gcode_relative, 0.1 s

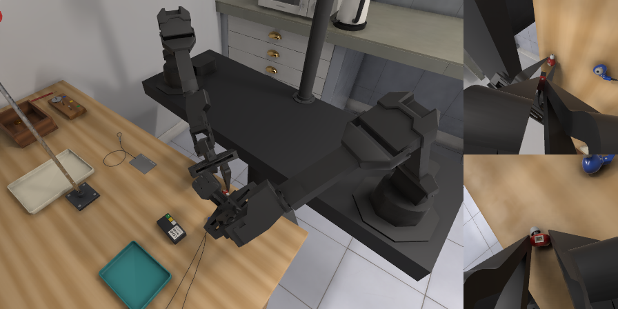R 331 71 14, 13 57 -81, 94 -32 -7, 18. L 379 157 102, -51 -56 -65, 85 -21 -48, 5. Camera 651 428 688, -48 -48 -73, -69 72 -2

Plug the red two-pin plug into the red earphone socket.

T1 G91 G1 X0.0 Y0.0 Z0.0 A0.0 B0.0 C0.0 S17.3
T2 G91 G1 X-9.0 Y-10.8 Z-9.0 A-5.3 B-4.8 C-2.9 S3.6
